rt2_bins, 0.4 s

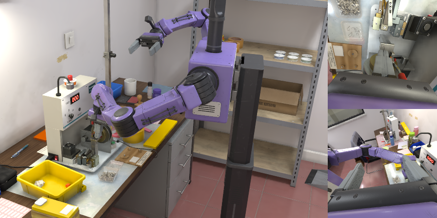R 363 -32 528, 26 92 -30, 95 -30 -10, 94. L 534 69 145, 13 -2 -99, 98 -17 13, 0. Base. Camera -54 1572 1007, 17 -89 -41, -98 -20 4

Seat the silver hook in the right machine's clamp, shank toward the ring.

0 128 128 128 128 128 128 0 128 128 127 128 128 128 255 128 128 128
